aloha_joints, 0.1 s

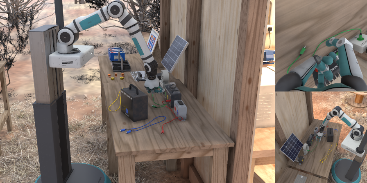R joints -2 56 98 47 34 -69, 589 122 77, 1 40 -92, 87 45 21, 46, tips 0 32 90, 33 -11 146, 20 28 146, -16 22 108, 18 6 106. Torso joints 872. Base. Camera 848 -2126 897, -15 93 -33, 99 16 -1
[-0.038, 0.974, 1.714, 0.816, 0.587, -1.203, 0.29, 0.000, 0.032, 0.090, 0.033, -0.011, 0.146, 0.020, 0.028, 0.146, -0.016, 0.022, 0.108, 0.018, 0.006, 0.106, 0.872, 0.000, 0.000, 0.000]

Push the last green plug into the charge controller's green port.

[0.017, 1.076, 1.501, 0.582, 0.822, -1.262, 0.28, 0.000, 0.028, 0.101, 0.033, -0.011, 0.146, 0.020, 0.027, 0.146, -0.016, 0.022, 0.108, 0.023, 0.008, 0.091, 0.872, 0.000, 0.000, 0.000]
